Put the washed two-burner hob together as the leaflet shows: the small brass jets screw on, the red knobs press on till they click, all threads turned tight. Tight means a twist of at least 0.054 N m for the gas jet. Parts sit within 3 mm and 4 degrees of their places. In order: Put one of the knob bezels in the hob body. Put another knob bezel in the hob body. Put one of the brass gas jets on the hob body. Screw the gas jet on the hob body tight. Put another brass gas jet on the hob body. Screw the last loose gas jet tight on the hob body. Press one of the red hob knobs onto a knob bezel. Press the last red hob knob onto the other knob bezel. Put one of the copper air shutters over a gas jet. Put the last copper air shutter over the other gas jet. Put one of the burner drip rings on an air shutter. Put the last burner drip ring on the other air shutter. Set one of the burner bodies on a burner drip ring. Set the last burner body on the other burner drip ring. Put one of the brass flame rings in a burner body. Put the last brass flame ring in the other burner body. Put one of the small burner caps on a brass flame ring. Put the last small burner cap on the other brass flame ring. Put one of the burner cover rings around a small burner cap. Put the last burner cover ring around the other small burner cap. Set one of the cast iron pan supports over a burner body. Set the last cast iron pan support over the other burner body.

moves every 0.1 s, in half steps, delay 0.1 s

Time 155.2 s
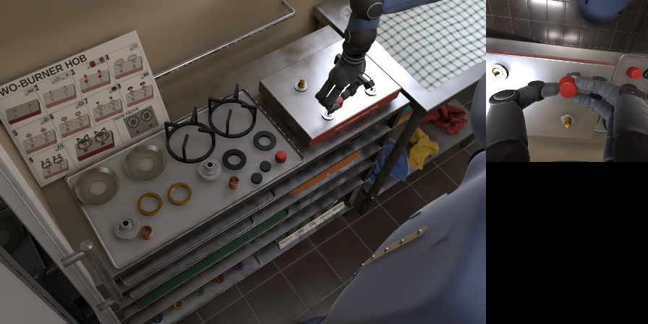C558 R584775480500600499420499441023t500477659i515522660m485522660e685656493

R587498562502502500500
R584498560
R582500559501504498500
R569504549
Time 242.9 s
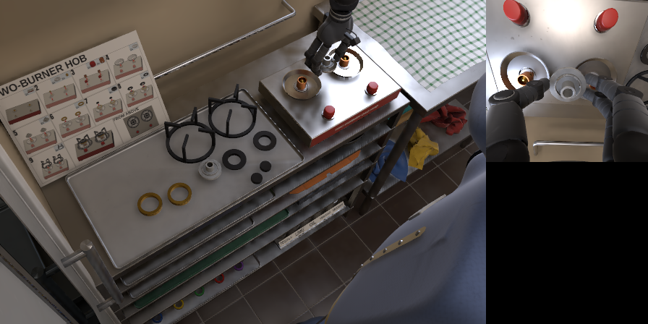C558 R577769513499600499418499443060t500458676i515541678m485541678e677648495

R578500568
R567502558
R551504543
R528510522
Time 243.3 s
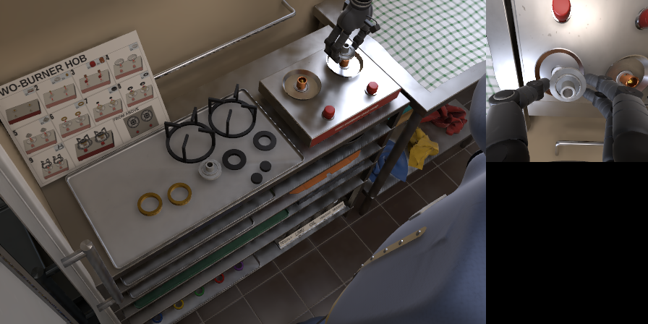C558 R593771527499600499418498443060t500458676i515541678m485541678e689651491

R508512506
R500508498
R499500496501500498500
hold
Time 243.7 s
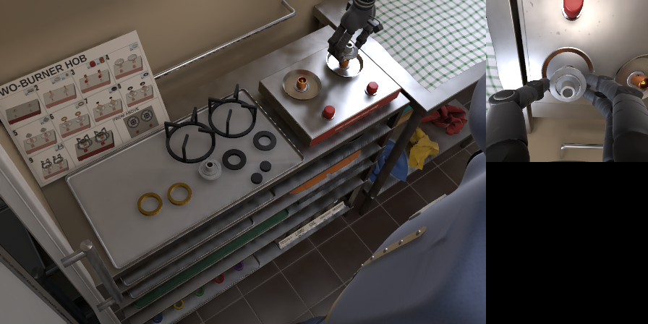C558 R595773529499600499417499444060t500458676i515541678m485541678e690653491

R499494496502500500500
Re498496500
hold
R500496498
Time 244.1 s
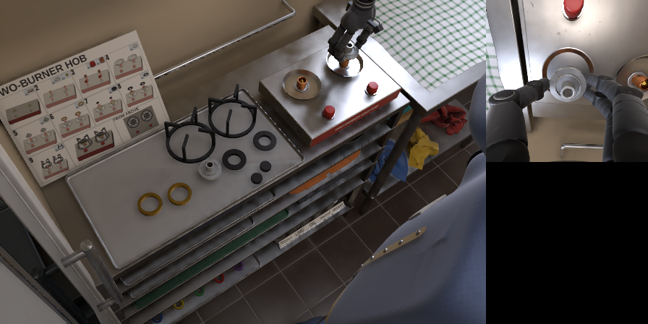C558 R595773529500600500417500444060t500458676i515541678m485541678e690652491

hold
R499504496
R499510494
R499516496
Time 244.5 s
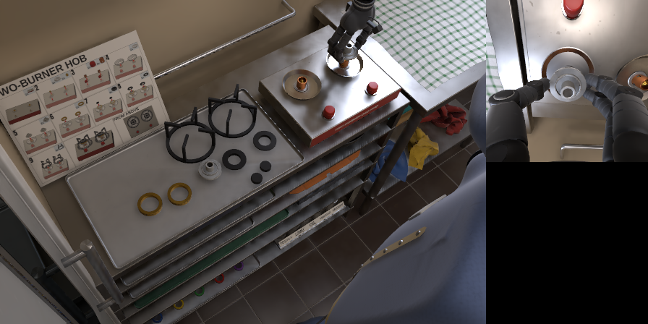C558 R595774529500600500418500443060t500458676i515541678m485541678e690652491

R500516498
R499514496
R501510496
R501506496
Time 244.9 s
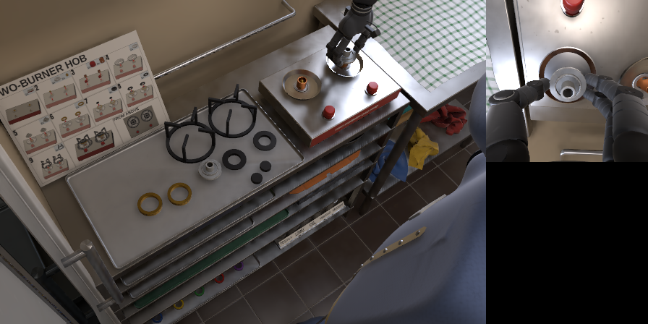C558 R594778529500600500418500443060t500458676i515541678m485541678e689653491

R501504498
hold
R500498498
hold
R499498496
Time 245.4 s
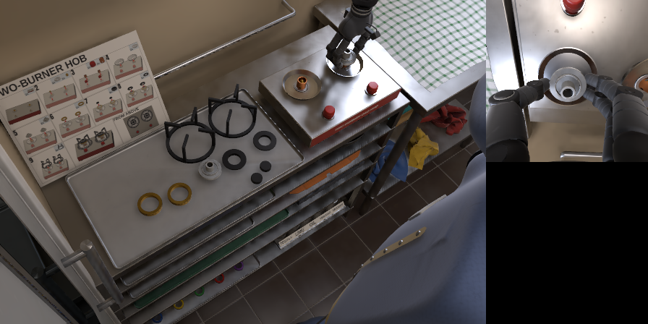C558 R595779529500600500418500443060t500458676i515541678m485541678e688654491

Rt500511498i500490498m500491498
Rt500504500i500497500m500497500
Rt500499500i500501500m500501500
Rt500498500i500502500m500502500
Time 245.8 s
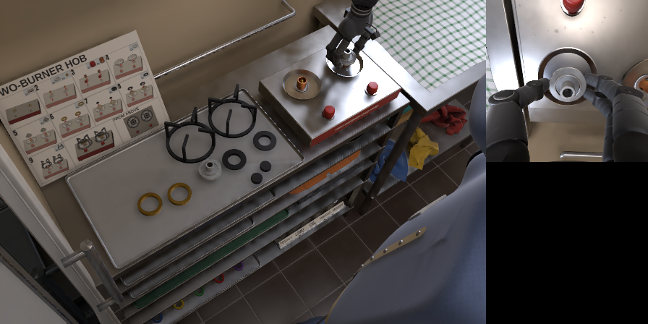C558 R594779529500600500418500443061t500457677i515541678m485541678e688654491

Rt500497500i500504500m500504500
Rt500497500
hold
hold
Ri500501500m500501500
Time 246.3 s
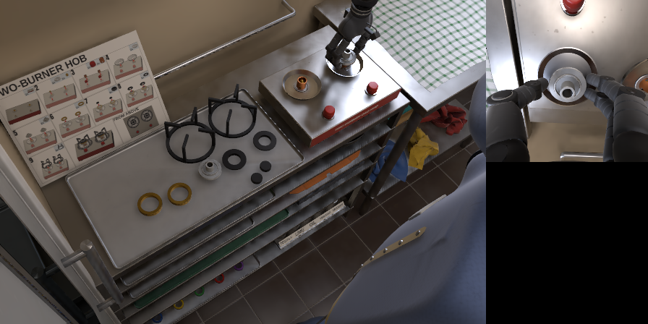C558 R594780529500600500418500443069t500453677i515545678m485545678e688654492

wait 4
R499496496
hold
hold
hold
R500486498
R499472496
R494452491e501484498
R486440483t500498500i500503500m500502500
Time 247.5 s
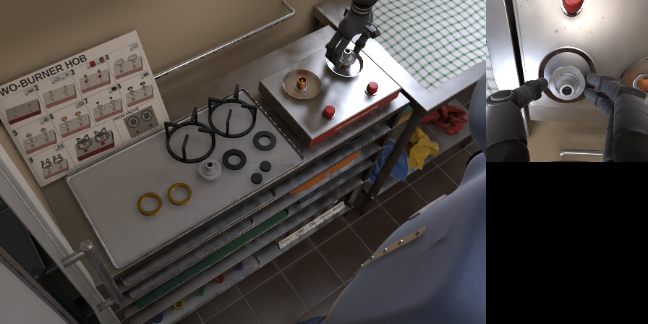C558 R594777529500600500418500443069t500453677i515545678m485545678e689654491

R460442462500498500500
R436456439500496500500t500498500i500502500m500502500
R421472426500492498500e441476520
R418482423498488499500e433480522
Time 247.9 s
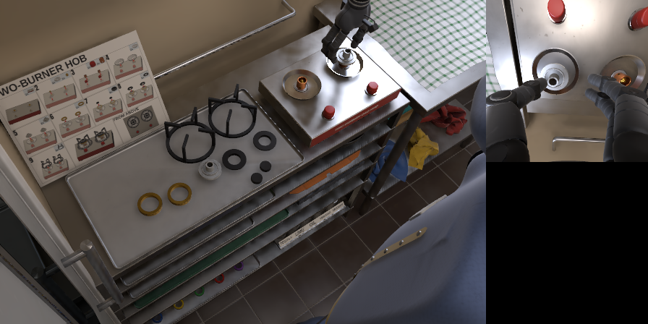C558 R587767522499600501418500442073t500452677i515547678m485547678e686649492

R418490423498486500500e431484521
R420496423498486500500e428486519
R420500423500486500500e427488520
R420502423500486502500e422492517
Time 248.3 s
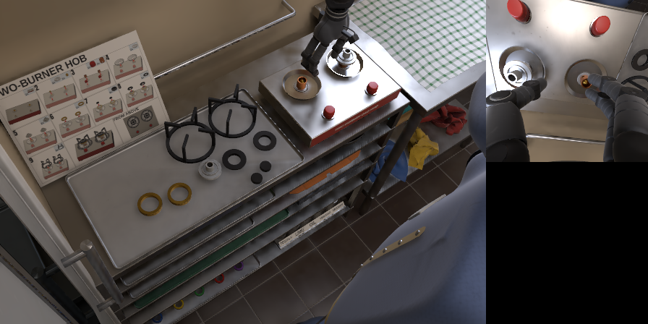C558 R570765506500600500424500435073t500451677i515547678m485547678e671644496

R418504423499486502500e419494515
R418506423498488500500e415494514
R420506423498488500500e410498511
R420508423498486500500e412500509
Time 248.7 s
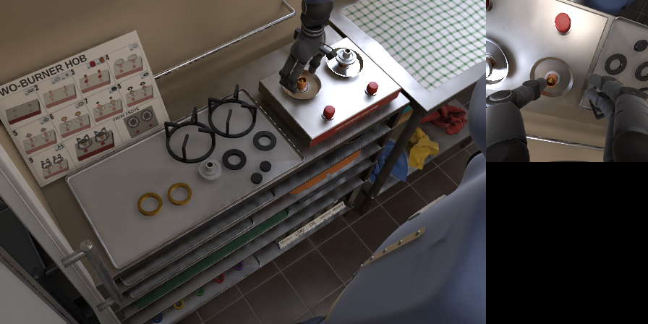C558 R552766491500600500431500428073t500451677i515547678m485547678e652642500

R420510423499486502500e409506505
R420512424500486502500e402506501
R420512424500486502500e403506499
R420514423498486500500e400510495
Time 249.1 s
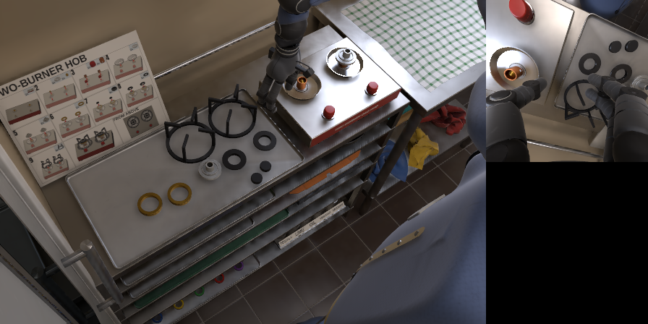C558 R537769477500600500437500422073t500451677i515547678m485547678e631641501

R420516423498486500500e399512491
R420518424500486502500e400512487
R420520424500486502500e399518483
R420520424500488502500e398522479
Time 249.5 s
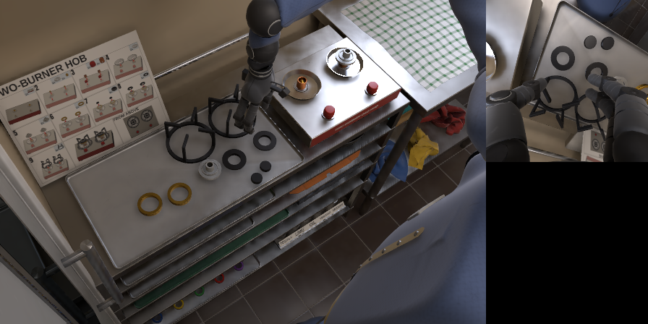C558 R518773460500600500446500416073t500451677i515547678m485547678e608643499

R422524424500488500500e400526477
R423528426500486502500e403526472
R426532429499486502500e411526470
R428534433499486502500
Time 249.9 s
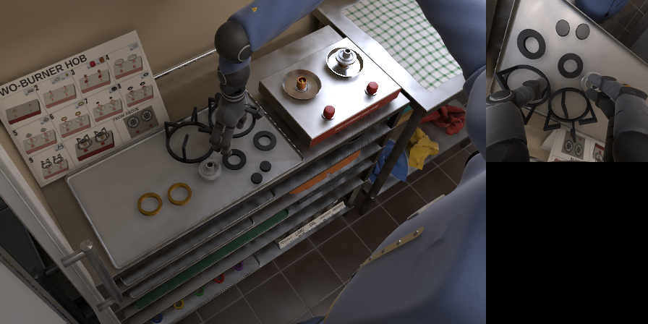C558 R502779445501600500455501411073t500451677i515547678m485547678e586647493

R444536446500486502500
R462538460500486502500
R481530480500490502500
R496522493
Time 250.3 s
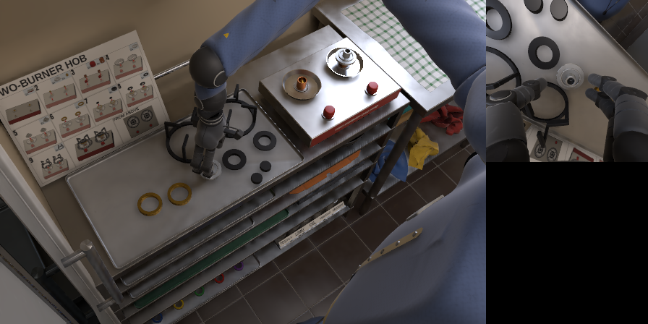C558 R490786435500600500463500407073t500451677i515547678m485547678e570652487

R501510498
hold
R499496496500498500500
hold
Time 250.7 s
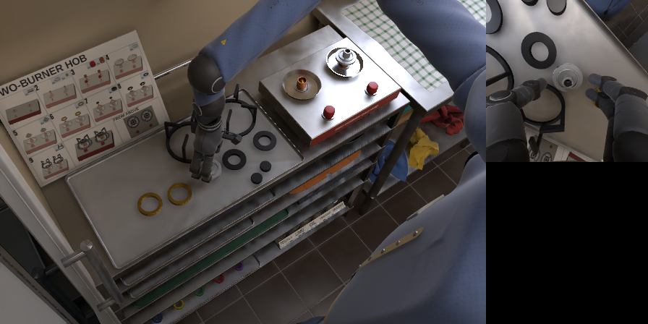C558 R489790433500600500466500406073t500451677i515547678m485547678e569655487

hold
R501510498
R501524498e496516499
R501530498
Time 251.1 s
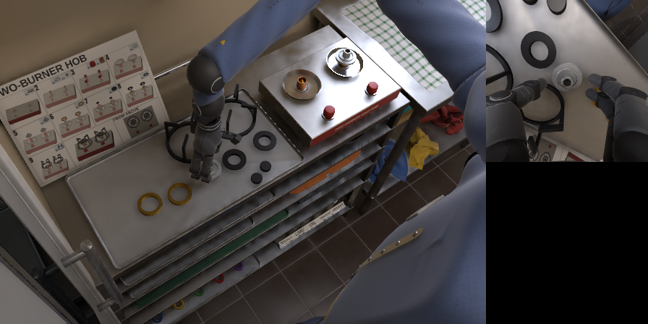C558 R489790433500600500467500406073t500451677i515547678m485547678e569655487

R501528498
R501524496
R500518498
R500510498
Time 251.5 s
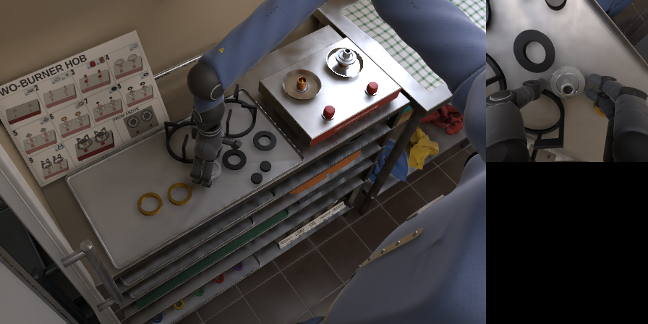C558 R489797433500600500467500406073t500451677i515547678m485547678e567659486

R500506498
hold
hold
Rt500504500i500496500m500496500
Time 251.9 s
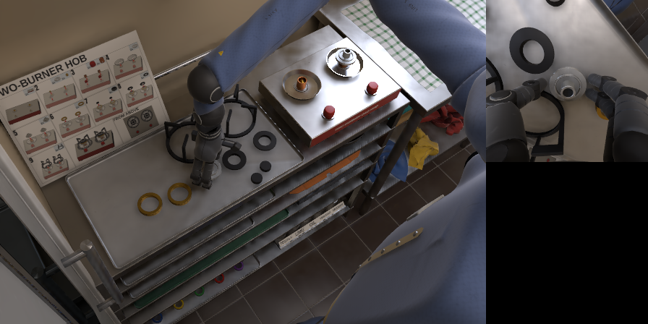C558 R489799433500600500467500406073t500451677i515547678m485547678e567661486

Rt500505500i500495500m500495500
Rt500505500i500495500m500495500
Rt500505500i500495500m500495500
Rt500505500i500495500m500495500
Rt500505500i500495500m500495500
Rt500503500i500498500m500498500
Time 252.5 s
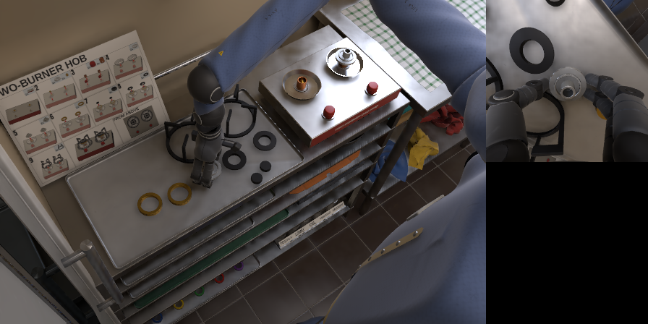C558 R489799433500600500467500406061t500458677i515541678m485541678e567661486

Rt500509498i500494499m500494499
Rt500514497i500490498m500490498
Rt500515497i500489498m500489498
R501496496t500516497i500487498m500487498
R501492496
R500486498
R500478498
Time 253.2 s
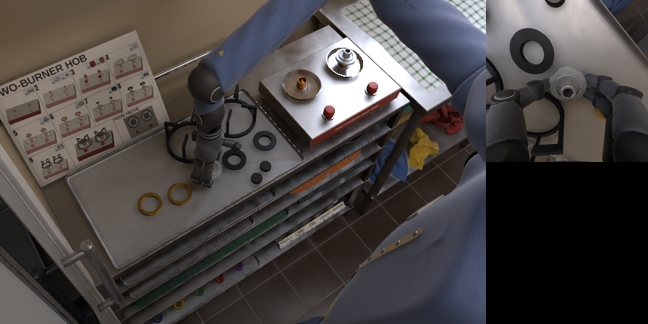C558 R489799433500600500467500406058t500459677i515540678m485540678e567660486

R500472498
R499468496
R499470496
Re497486497
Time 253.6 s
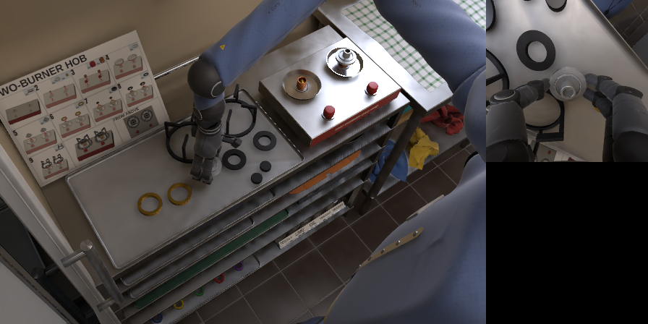C558 R489793433500600500467500406058t500459677i515540678m485540678e568658487

R501492498
hold
hold
R502488500500504500500
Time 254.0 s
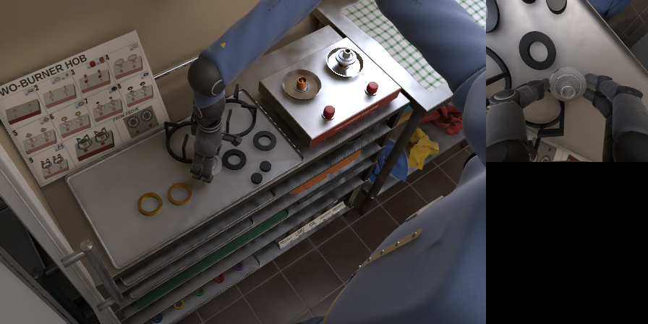C558 R489792433500600500467500406058t500459677i515540678m485540678e568655486

R505476503500506500500
R515460513500510500500
R529452526500514500500e544468520
R548448546500516500500
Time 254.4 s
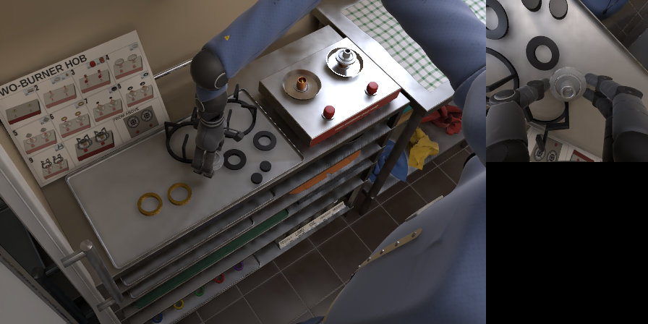C558 R491787435500600500461500408058t500459677i515540678m485540678e571653488

R560452560500516500500
R570460568500516498500
R571464572501516498500e596480531
R572470569501516498500e592482525
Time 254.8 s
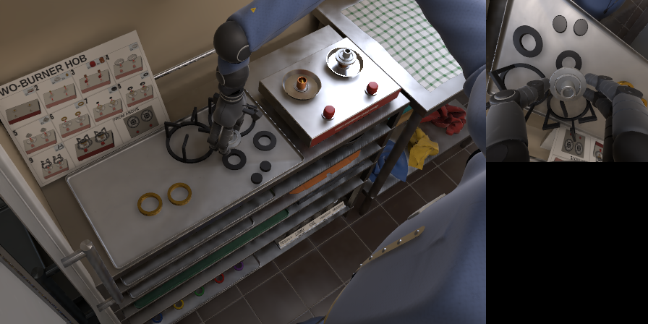C558 R504778449499600500451499413058t500459677i515540678m485540678e588647494

R573472571500516498500e600482523
R573476571500516498500e604488522
R573478573500516500500e598494516
R573482573502516500500e598500514
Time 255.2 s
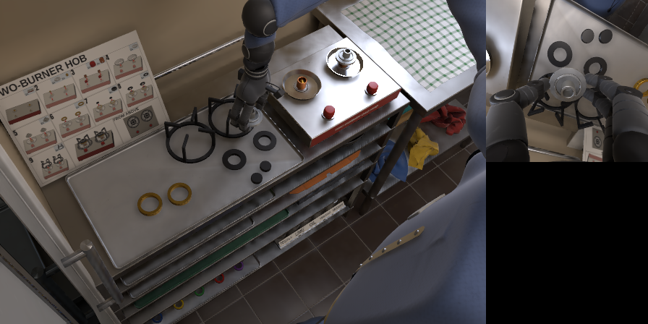C558 R519773464500600499441499419058t500459677i515540678m485540678e609643499

R573484575502516500500e597502510
R573486573501516498500e594500506
R573486573500516498500e593500502
R573488573500516498500e593504500
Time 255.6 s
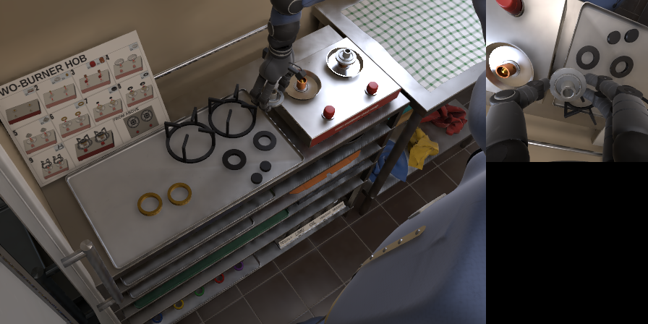C558 R535770480500600500432500427058t500459677i515540678m485540678e630642501

R573490573502516500500e588508498
R573496571502516500500e581512495
R570498568502516500500e579514494
R559502558501516498500e558512494
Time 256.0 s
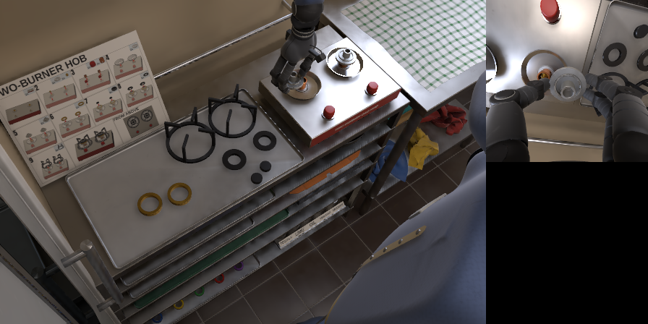C558 R550769496499600499424499435058t500459677i515540678m485540678e649643501

R546506545501514498500e544510496
R524512523502512500500
R508514506502508500500
R499508496
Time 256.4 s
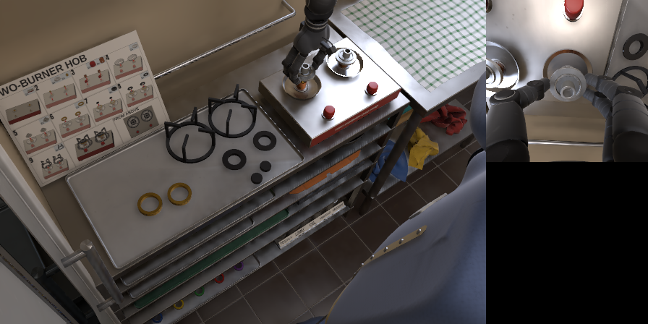C558 R558772504500600500418500443058t500459677i515540678m485540678e659645499

hold
hold
hold
R501504498
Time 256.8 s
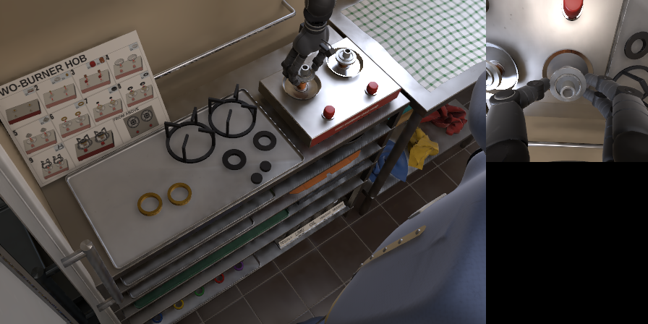C558 R558773504500600500418500443058t500459677i515540678m485540678e658646500

R501512496
R501516496
R499516496
R500514498
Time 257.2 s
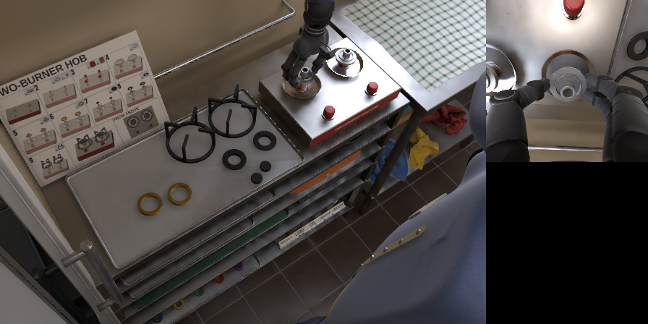C558 R559776504500600500418500443058t500459677i515540678m485540678e658647500

R500512498
R501512498
R499506496
R499500496
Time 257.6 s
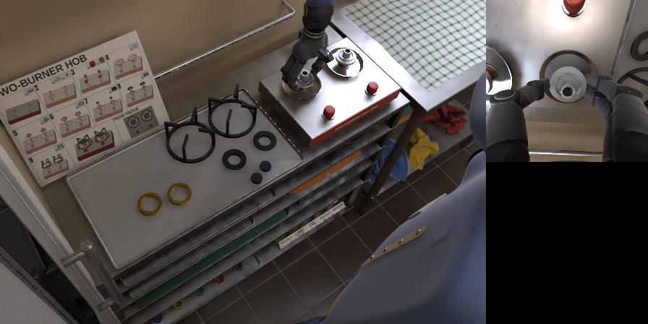C558 R558779504500600500418500443058t500459677i515540678m485540678e657649500

hold
hold
R500498498
Rt500512498i500491499m500491499
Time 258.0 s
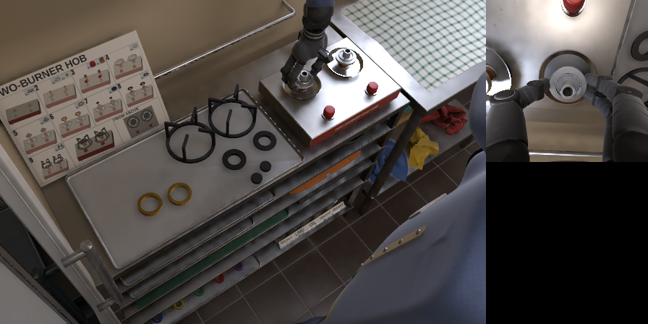C558 R558779504500600500418500443058t500459677i515540678m485540678e657649500

Rt500504500i500497500m500497500
Rt500499500i500501500m500501500
Rt500498500i500502500m500502500
Rt500497500i500503500m500503500
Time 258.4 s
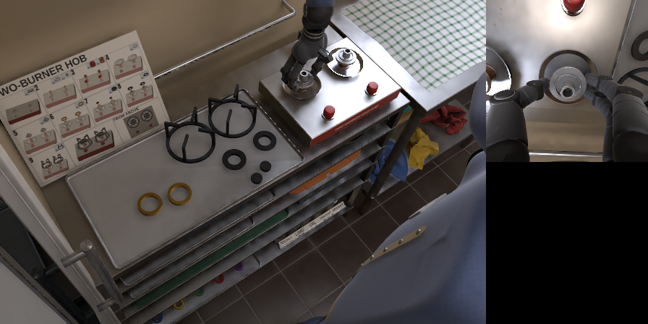C558 R558780504500600500418500443061t500458677i515542678m485541678e657649500

Rt500496500i500504500m500504500
hold
Ri500502500
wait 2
R500492498
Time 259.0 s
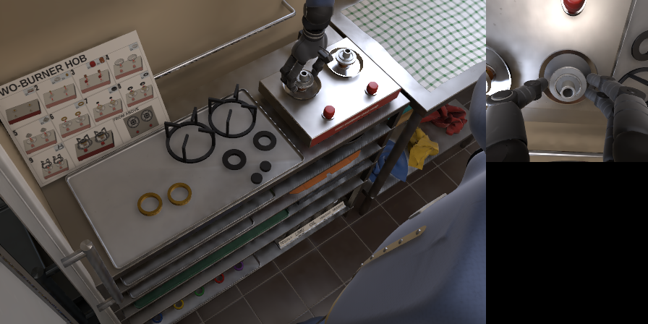C558 R558780504500600500418500443069t500454677i515545678m485545678e657649500

R500488498
R499478496
R501470496e503486497
R502462500
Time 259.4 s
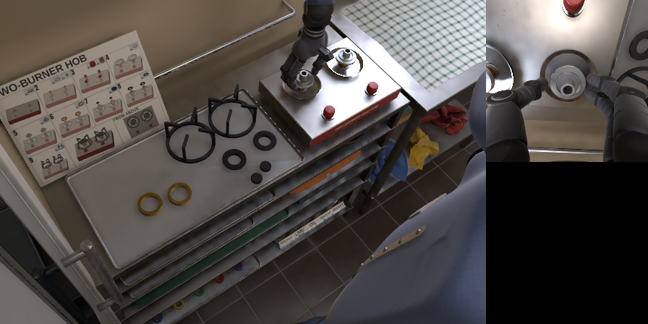C558 R558777504500600500418500443069t500454677i515545678m485545678e657648500

R507458502t500496500i500504500m500504500
R516464508500498500500t500487500i500512500m500512500
R526470514500494500500t500480500i500520500m500520500
R531478519500486500500t500477500i500525500m500525500
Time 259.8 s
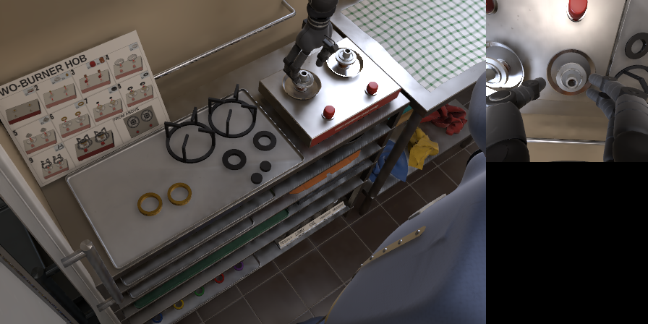C558 R561770506500600500418500443083t500446677i515552678m485552679e661645499

R533482519500482498500t500479500i500523500m500524500
R534486521500480498500t500485500i500516499m500516499
R534488521500478500500t500489499e531498493
R536490520500478500500e535500492
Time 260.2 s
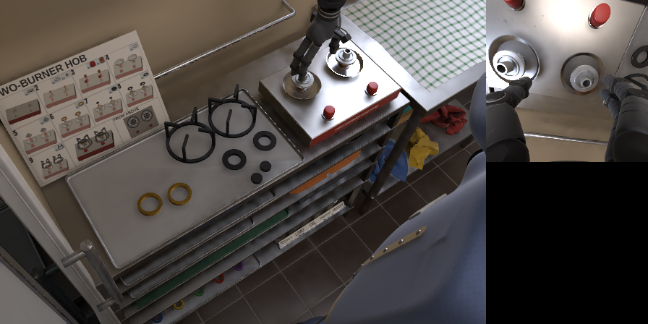C558 R567767510500600500425500434131t500423677i515576679m485577679e668645497

R538490520502478500500e529498491
R536494520502478500500t500501500e527502492
R534492523500478500500t500501500e527504492
R536496522500478498500e529510493
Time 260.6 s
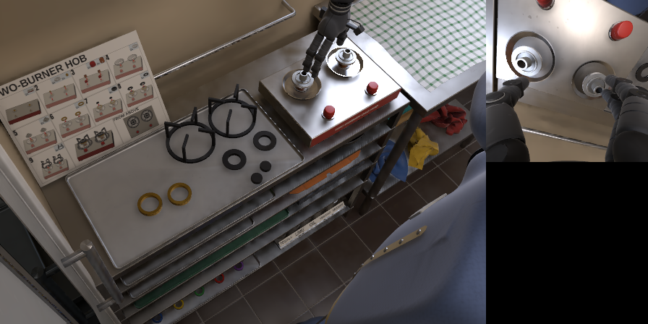C558 R575766516499600500439500421138t500419676i515579678m485580678e675644495

R536496522502480500500e529508491
R536498520502480500500e527508492
R536500520502478500500
R536502520500478498500
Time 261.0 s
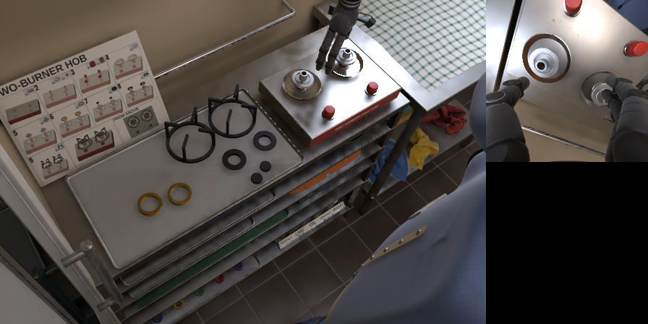C558 R583766521499600500452500412138t500419676i515579678m485580678e681645493

R536506520500478498500
R534510521500478500500
R533514519502480500500
R530518515502480500500
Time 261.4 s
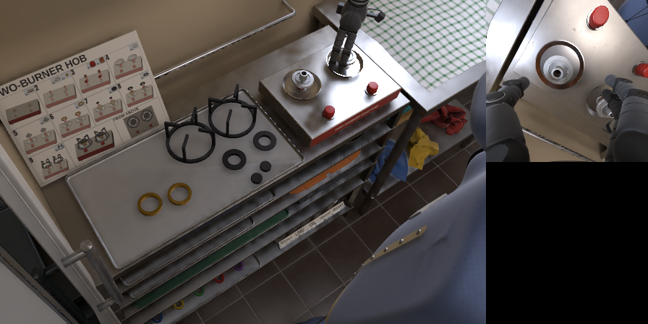C558 R590768526500600499467499406138t500419676i515579678m485580678e686647492

R523524511502478500500
R514526505500478500500
R506522501500480500500
R502514500502484500500
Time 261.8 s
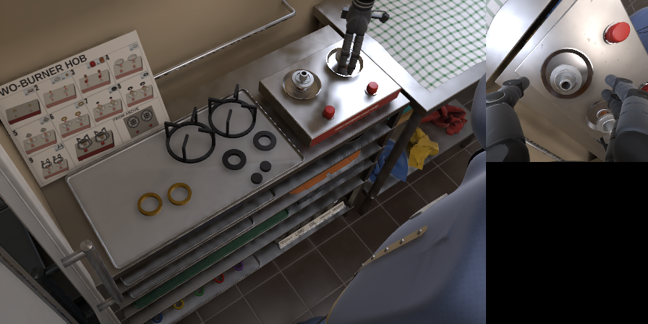C558 R594773528500600499480499402138t500419676i515579678m485580678e689650491

R500506498502490500500e500518502
R499500496
hold
hold
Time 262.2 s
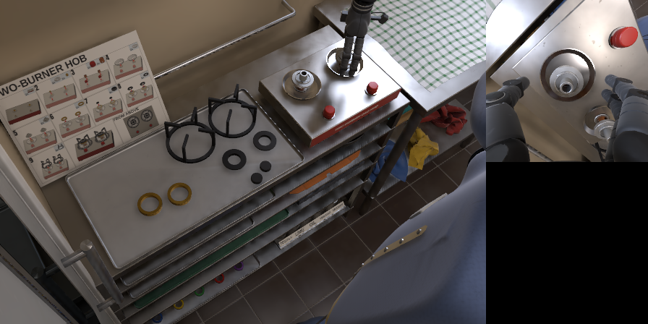C558 R594775529500600500488500401138t500419676i515579678m485580678e689652491

R500504498500488500500
R500512498500474500500
R501518496500468500500
R501518496500470500500
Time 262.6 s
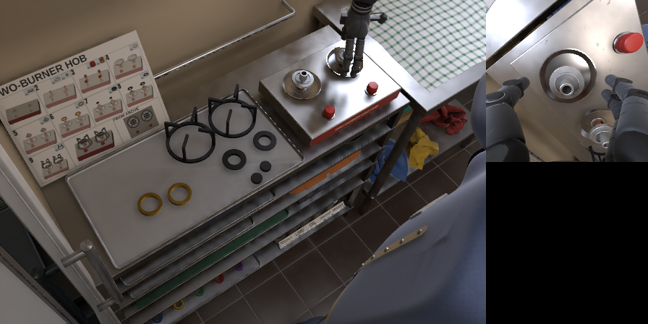C558 R594777529500600500497500400138t500419676i515579678m485580678e688652491

R499520496500470500500
R499520496500470502500
R499516496502468501500e500518500
R501510498502472500500e500520502
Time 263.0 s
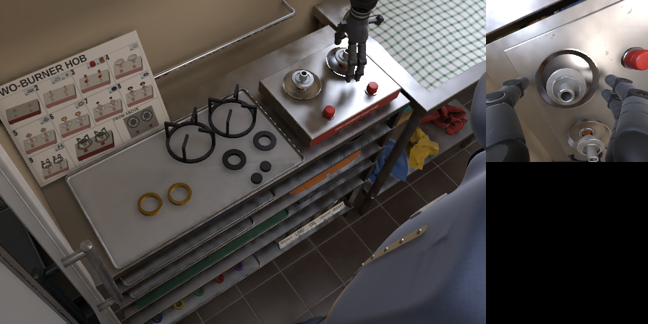C558 R594783528500600500522500402138t500419676i515579678m485580678e687654492

R500506498500482500500
R500504498
R500504500
R497496505
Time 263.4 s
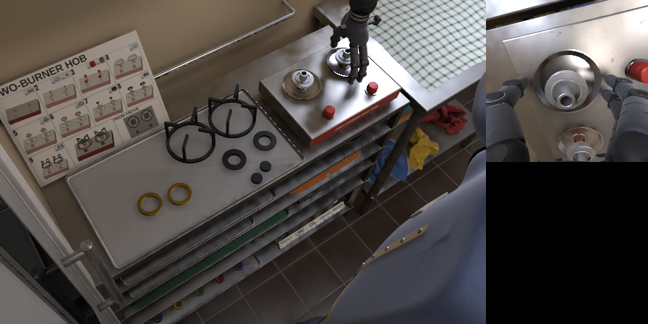C558 R594785529500600500533500406138t500419676i515579678m485580678e687656492

R497494505
R497496505
R497496505
R497496503
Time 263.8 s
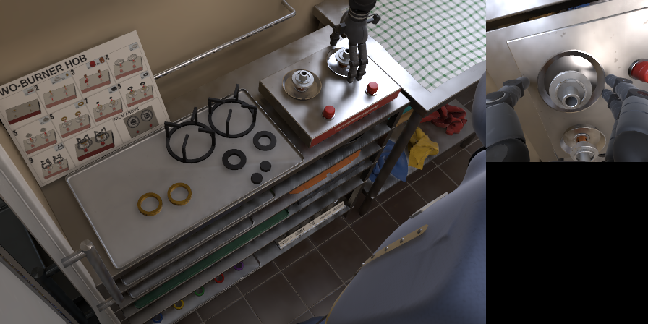C558 R594785530500600500533500406138t500419676i515579678m485580678e687656493

R496496501
R498496500
hold
hold
